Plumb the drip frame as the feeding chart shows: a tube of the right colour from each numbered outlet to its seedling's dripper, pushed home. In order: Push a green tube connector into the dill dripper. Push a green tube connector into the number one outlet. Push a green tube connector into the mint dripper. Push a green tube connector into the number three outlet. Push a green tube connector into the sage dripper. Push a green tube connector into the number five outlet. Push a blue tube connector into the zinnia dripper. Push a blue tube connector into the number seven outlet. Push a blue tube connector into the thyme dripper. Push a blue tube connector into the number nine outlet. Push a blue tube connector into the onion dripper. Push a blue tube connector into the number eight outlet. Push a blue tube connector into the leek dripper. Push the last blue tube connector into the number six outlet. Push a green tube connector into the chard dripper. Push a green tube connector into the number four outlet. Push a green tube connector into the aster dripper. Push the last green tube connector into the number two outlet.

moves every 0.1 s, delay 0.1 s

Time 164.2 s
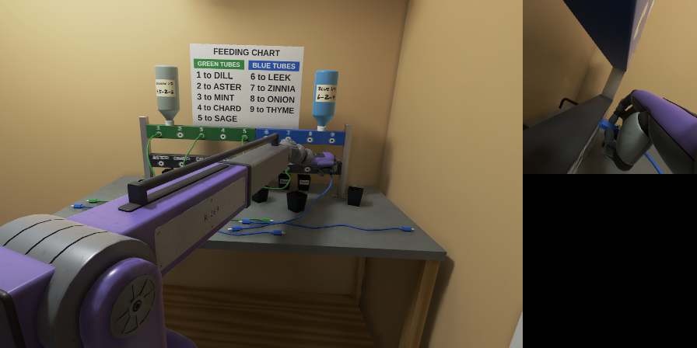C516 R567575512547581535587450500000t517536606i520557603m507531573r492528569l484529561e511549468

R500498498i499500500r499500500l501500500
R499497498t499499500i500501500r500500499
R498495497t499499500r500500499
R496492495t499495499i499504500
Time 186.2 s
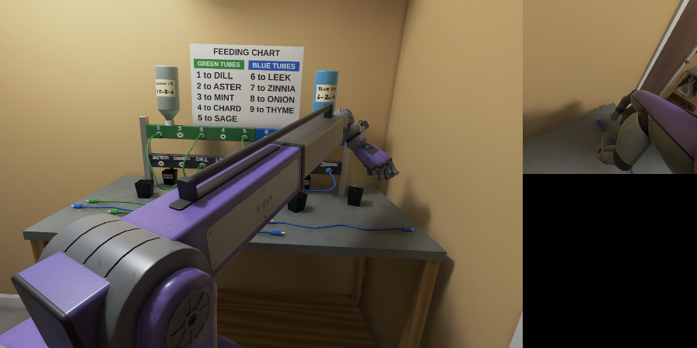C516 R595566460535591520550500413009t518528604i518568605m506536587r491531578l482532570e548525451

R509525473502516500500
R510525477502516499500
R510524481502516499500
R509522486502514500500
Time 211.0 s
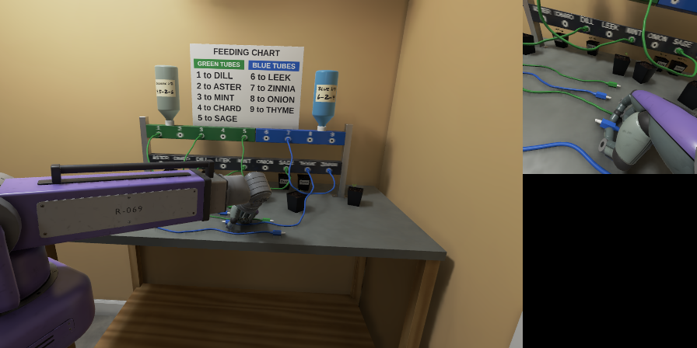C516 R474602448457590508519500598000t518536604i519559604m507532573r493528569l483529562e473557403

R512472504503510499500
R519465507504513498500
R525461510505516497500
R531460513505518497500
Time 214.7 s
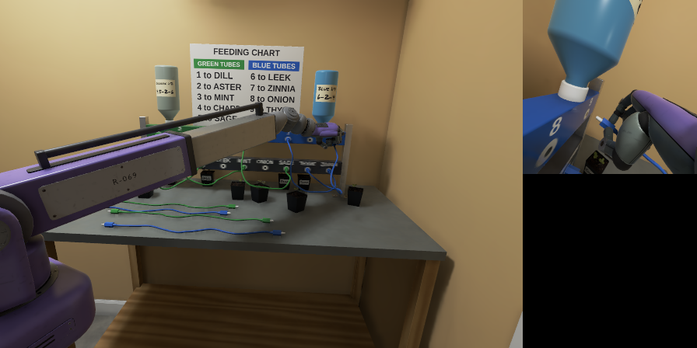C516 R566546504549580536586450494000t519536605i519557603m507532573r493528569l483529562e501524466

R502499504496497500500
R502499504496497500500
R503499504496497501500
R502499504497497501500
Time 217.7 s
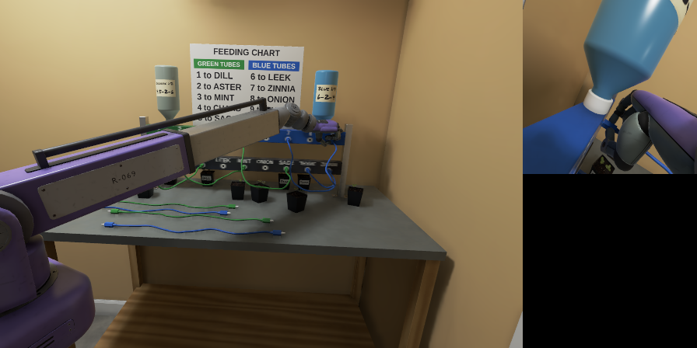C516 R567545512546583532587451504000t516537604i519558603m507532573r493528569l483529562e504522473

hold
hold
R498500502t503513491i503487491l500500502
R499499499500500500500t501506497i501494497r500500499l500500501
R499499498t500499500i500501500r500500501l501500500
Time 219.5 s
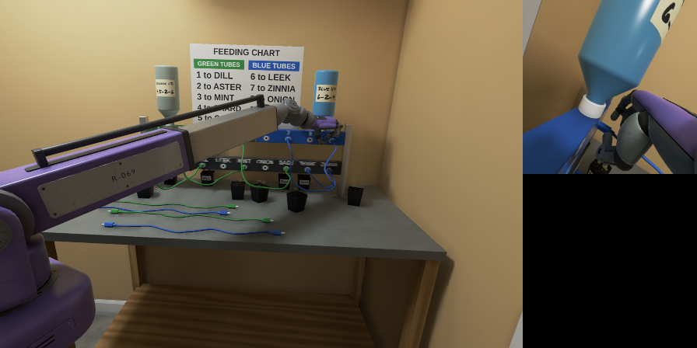C516 R565542511546583531587451504009t517528604i518568605m507535583r492530576l482531568e502519472

Rm500501503
hold
Rl500501502
hold
R497496494500502500500
R493493486500504500500
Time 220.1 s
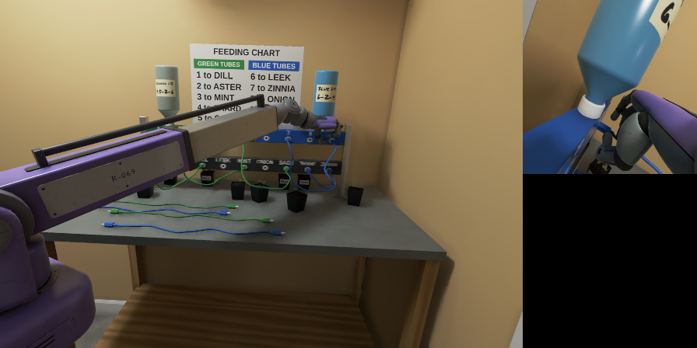C516 R565542510546583531587451504009t517528604i518568605m506536587r491531578l482532570e502519471

R489492477501507501500
R485494469501510503500
R480498464501513504500
R477502460502516505500
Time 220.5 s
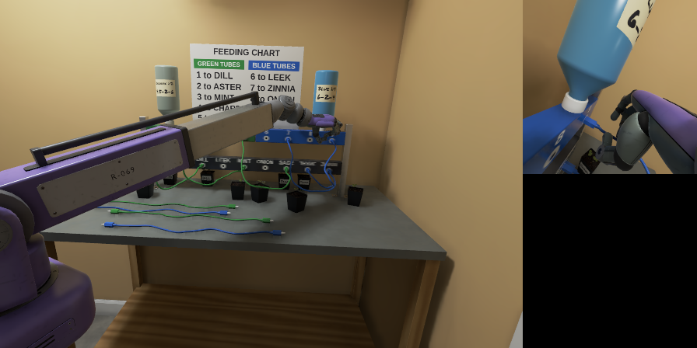C516 R561539502547584528588453495009t517528604i518568605m506536587r491531578l481532571e497516467

R476505460503518505500
R476507461503518505500
R475509462503517505500
R474511463504517506500
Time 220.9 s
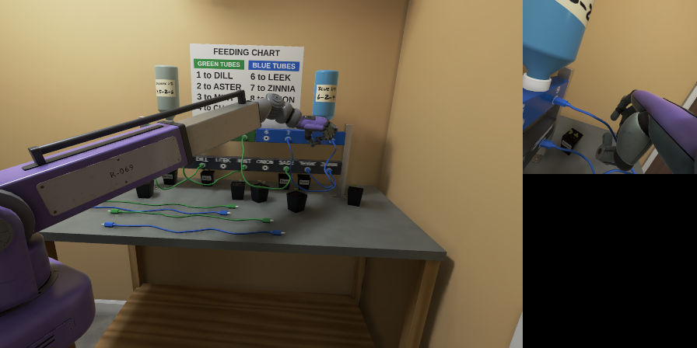C516 R552542484547586520587459472009t517528604i518568605m506536587r491531578l481532571e488516460

R473512463504518505500
R472512464504518505500
R470512466505518505500
R468513468505517504500
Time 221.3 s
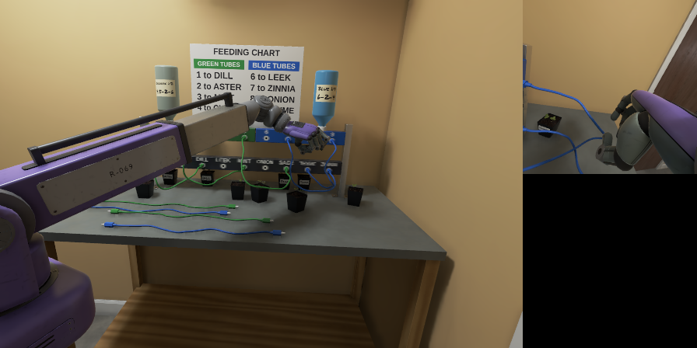C516 R541547469545588515580468449009t517528604i518568605m506536587r491531578l481532571e479518453

R466515470505517504500
R465517473505518504500
R466520476505518503500
R469523479505518503500
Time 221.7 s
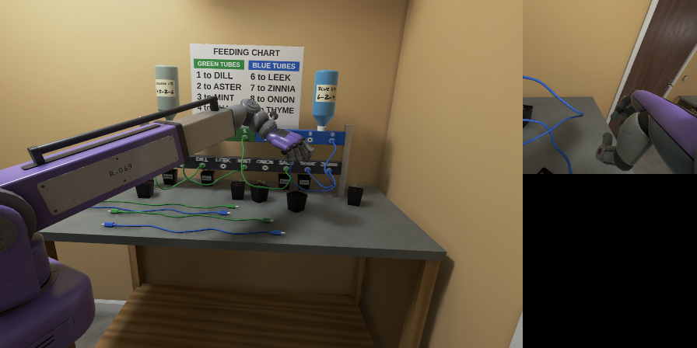C516 R527553456544589511566477428009t517528604i518568605m506536587r491531578l481532571e470521448

R473524481505518503500
R476526482505518502500
R478527482505518502500
R479528482505517502500
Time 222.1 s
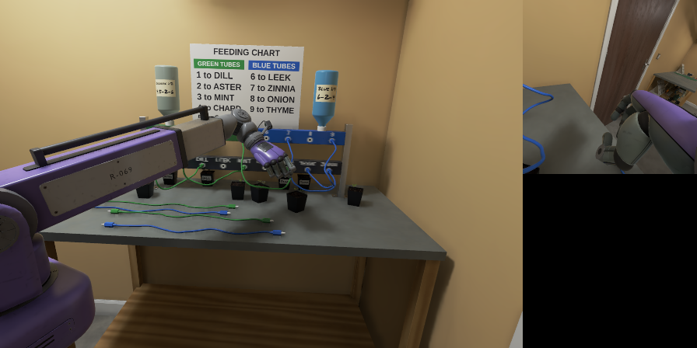C516 R515563447544590507545485412009t517528604i518568605m506536587r491531578l481532571e463528446

R481529483505517502500
R482530483505518501500
R484529484505517501500
R486527485505515501500
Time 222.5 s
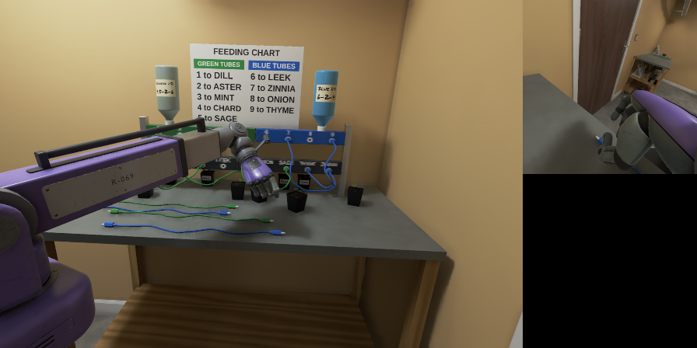C516 R507576439544590503522493403009t517528604i518568605m506536587r491531578l481532571e461537444

R490522489504511500500
R494518492503508500500
R497512494502505501500
R499505497
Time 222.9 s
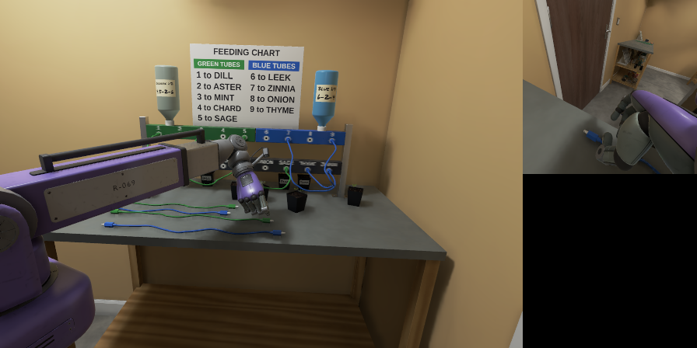C516 R503586434545590501505499400009t517528604i518568605m506536587r491531578l481532571e461544441

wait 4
R500500500
hold
hold
hold
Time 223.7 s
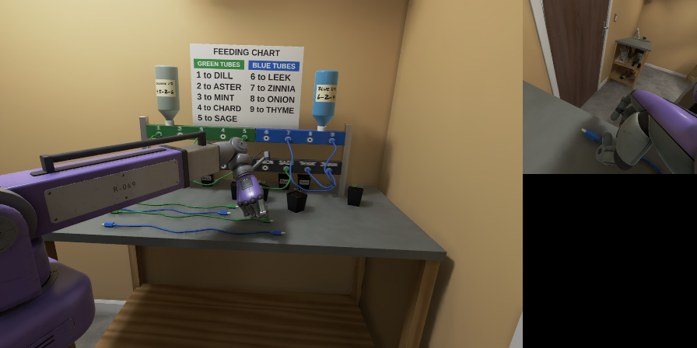C516 R503588434544590501503500400009t517528604i518568605m506536587r491531578l481532571e462545441

R504507500
R508515500500501500500
R513524500500502499500
R516529500
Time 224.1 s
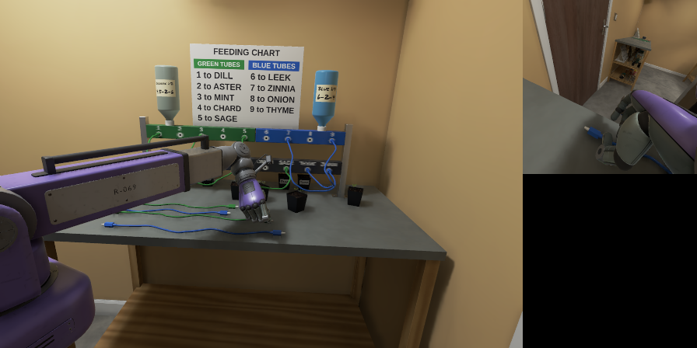C516 R505592434544590500502499400009t517528604i518568605m506536587r491531578l481532571e463548441

R513525499
R507516499
R503508499
R502505499
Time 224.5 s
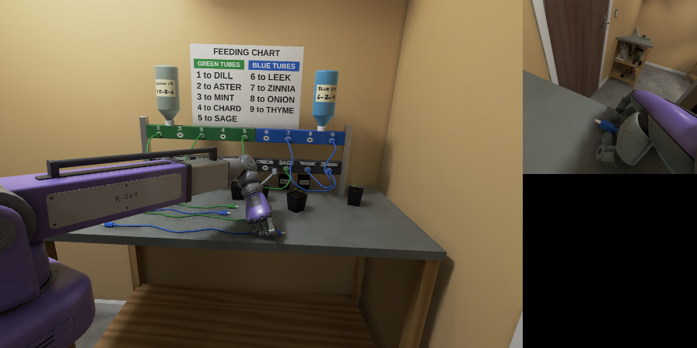C516 R510602434544590500501499400009t517528604i518568605m506536587r491531578l481532571e468556442

hold
hold
Rt501502500i500499501
R500501500t500505500i500496500
hold
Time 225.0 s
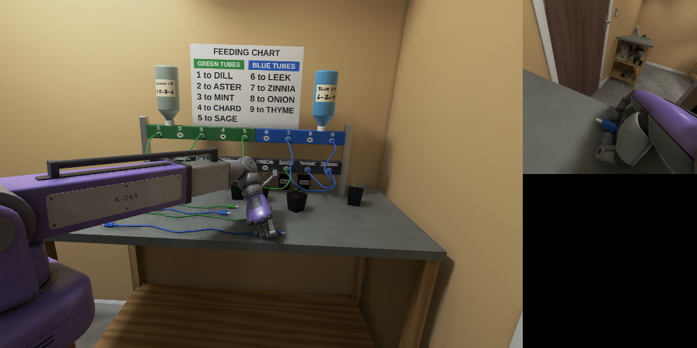C516 R510602434544590500501500400008t518529604i518567605m506536587r491531578l481532571e468557442

Ri500496500
Ri501496500
Ri501496500
Rt500502500i501496499
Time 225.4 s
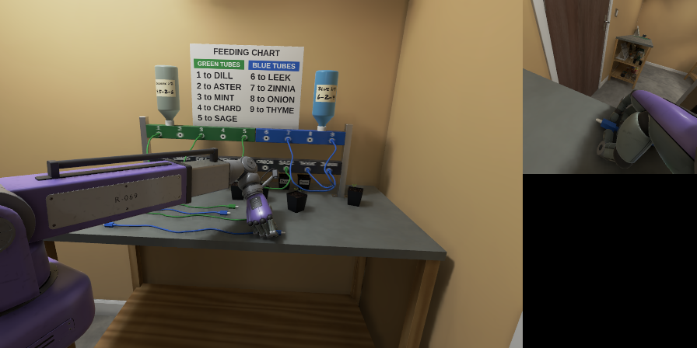C516 R510602434544590500501500400002t518533604i519562604m506536587r491531578l481532571e468558442

Rt500499500i500499500
Rt500507497i501492496m500499498r500500497l501500499
Rt501515492i503485490m500498496r501499496l502499496
Rt502521488i504480485m500498496
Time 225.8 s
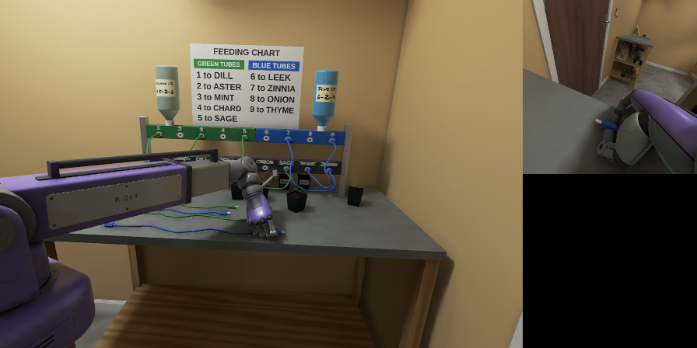C516 R510603434544590500501500400000t518534603i519559604m506535585r491531577l482532569e468558442

Rt502519490i504483488m500498496r500499496l502500496
Rt502520488i504482487m500498496r500499496l502500496
Rm500498496r500499496
R500501499m500499496r500499496l501499496
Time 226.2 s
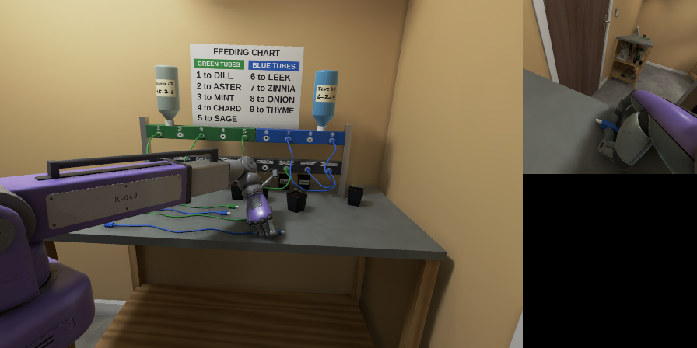C516 R510602434544590500501500400000t518535604i519558603m506533581r492530573l484531564e468557443

Rm500499496r500499496l500499496
Rm501499496r500499496l500499496
Rm501499496r500499496l501499503
hold
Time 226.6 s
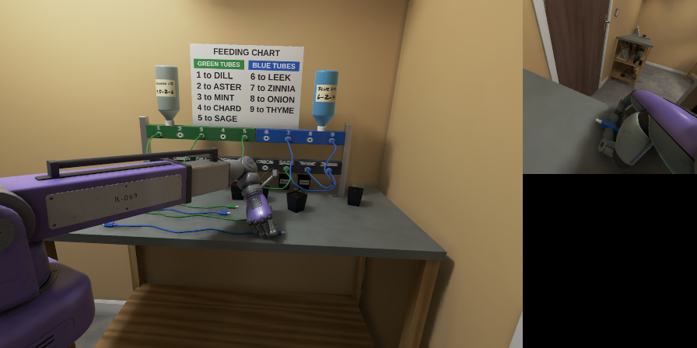C516 R510602434544590500501500400000t518535604i519558603m507532576r492529569l483530560e468557443

Rt502519486
hold
hold
hold
hold
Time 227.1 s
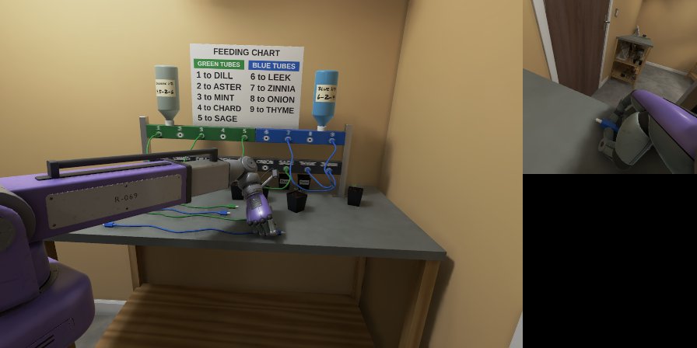C516 R510602434544590500501500400000t518536604i519558603m507531574r492528569l484529562e468557442

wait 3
R501493500501499501500
R501484502502496501500
R501474509504493500500
R500466517505490500500
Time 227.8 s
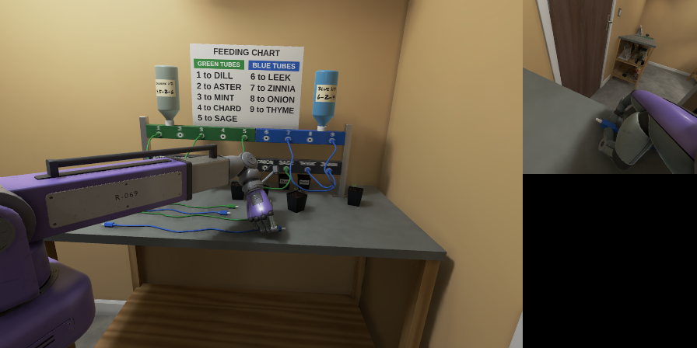C516 R510598435543590504505502400000t518536605i519558603m507531574r492528569l484529562e468554442

R499462525505487501500
R498461530505485501500
R497461534506483501500
R496464535506483502500
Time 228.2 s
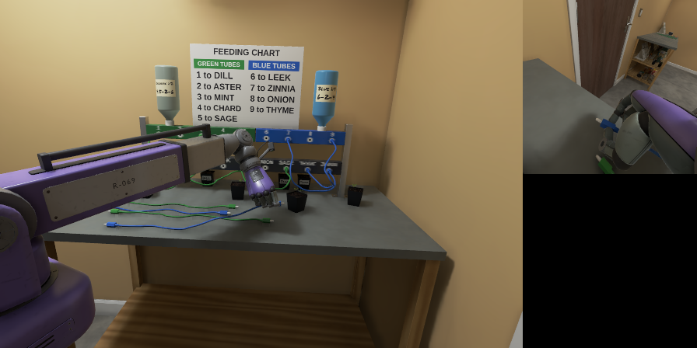C516 R509582447540590519524509403000t518536605i519558603m507531574r492528569l484529562e465540444

R495467535505483502500
R495469534505482502500
R495472531505482503500
R495474528505482503500
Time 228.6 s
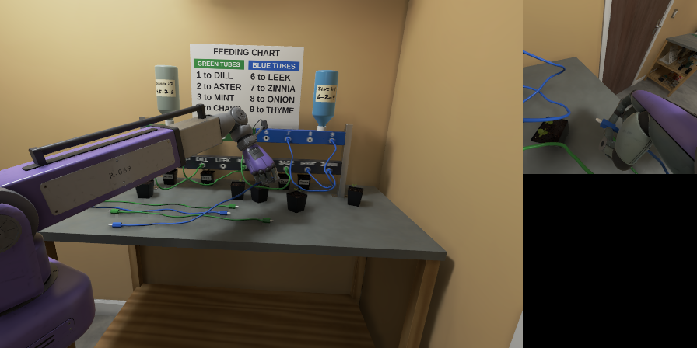C516 R506568463529589534548517414000t518536605i519558603m507531574r492528569l484529562e461526448

R496478524504482503500
R496481521504482503500
R496485519504482504500
R496489517503482504500
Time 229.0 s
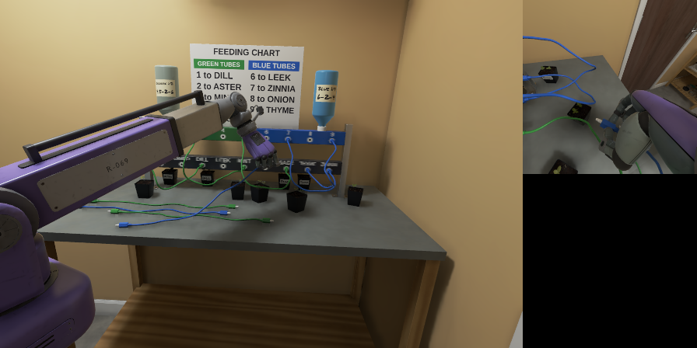C516 R503559474514589544567524430000t518536605i519558603m507531574r492528569l484529562e461517449

R497493515503482504500
R497497515503482504500
R497500516503482505500
R497502517503483505500
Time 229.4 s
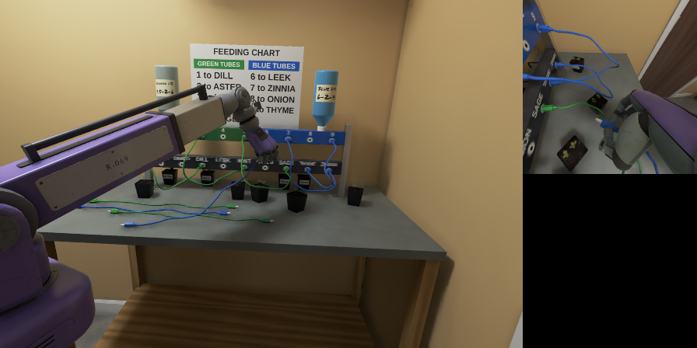C516 R501557481496587549582531451000t518536605i519558603m507531574r492528569l484529562e464513448

R498504518502483506500
R499507519502483506500
R500510521502482506500
R500512523501482506500
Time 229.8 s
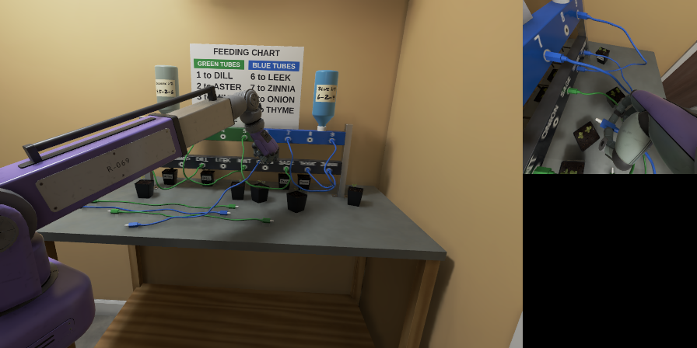C516 R499560490477585547588539473000t518536605i519558602m507531574r492528569l484529562e469513451

R501517527501483507500
R503522529501484507500
R505524527501487505500
R506524522500492504500
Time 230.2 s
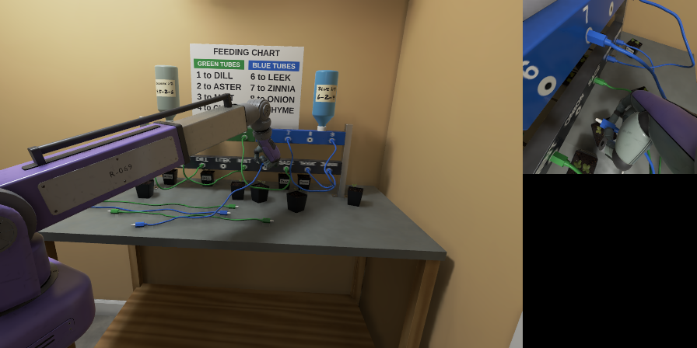C516 R499568501458582539588547496000t518536605i519558602m507531574r492528569l484529562e479519459

R505519516500496503500
R503512509500498501500
R501505503
hold
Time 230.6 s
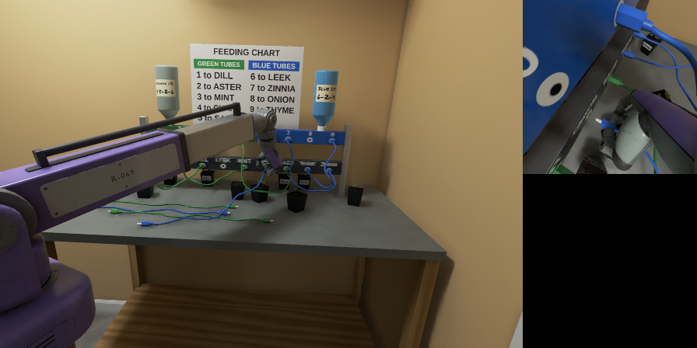C516 R500575508453580536586550501000t518536605i519558602m507531574r492528569l484529562e484525466

hold
R500499499
hold
R500499500501500500500
R500499502
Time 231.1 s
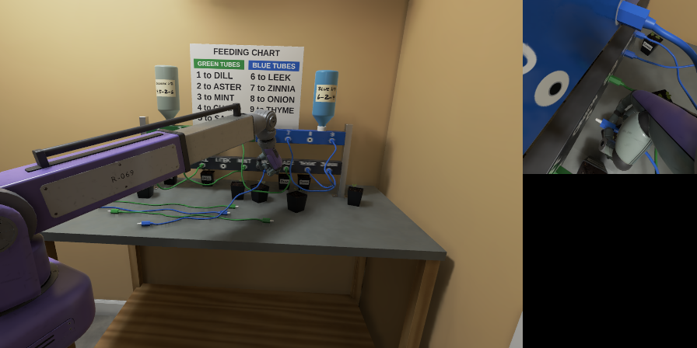C516 R501575508453580536587550501000t518536605i519558602m507531574r492528569l484529562e484526466

R501498504501500500500
R501498505502500500500
R501498504
R500498503
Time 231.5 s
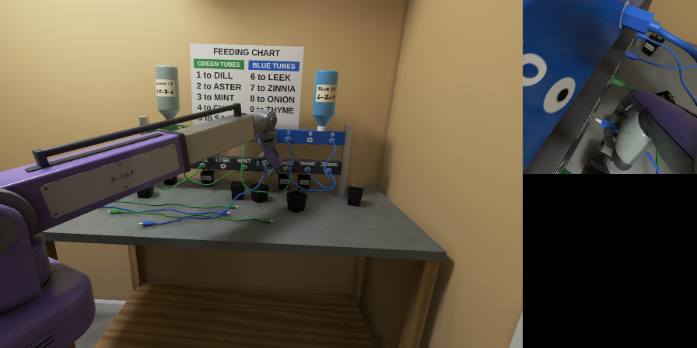C516 R501575510453580538587550502000t518536605i519558602m507531574r492528569l484529562e484526467

R500498503
R500499503
R500499503
R500499503
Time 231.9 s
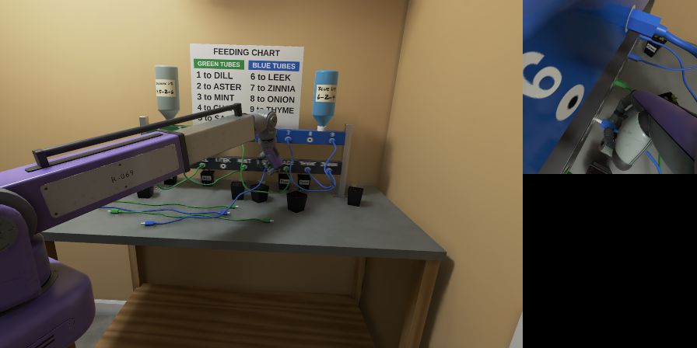C516 R501575512453579538586550502000t518536605i519558602m507531574r492528569l484529562e485526469

R500499503
hold
R500499502
hold
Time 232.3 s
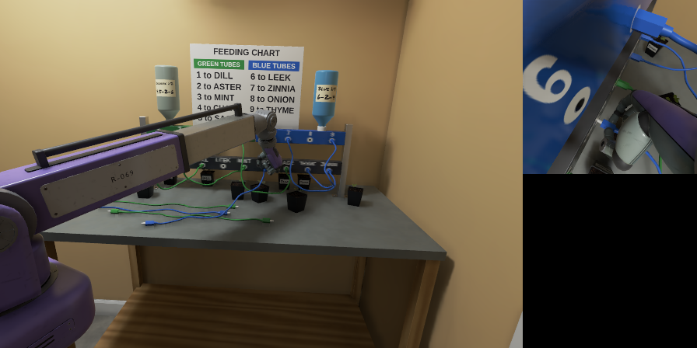C516 R501575512453579538586550502000t518536605i519557602m507531574r492528569l484529562e485526470

R500499499
hold
hold
hold
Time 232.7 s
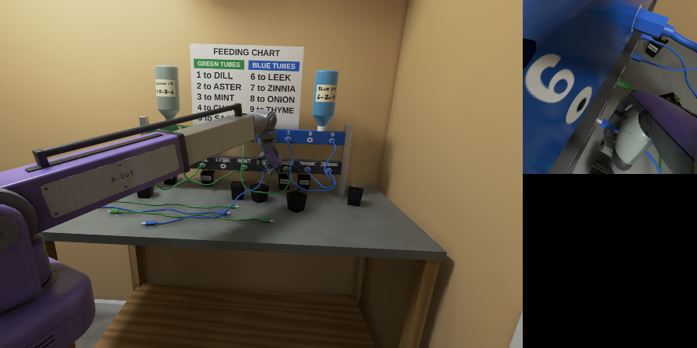C516 R501575513453579538586550502000t518536605i519557602m507531574r492528569l484529562e485526470

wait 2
R500498499
R499497500
R498496502
R497496504
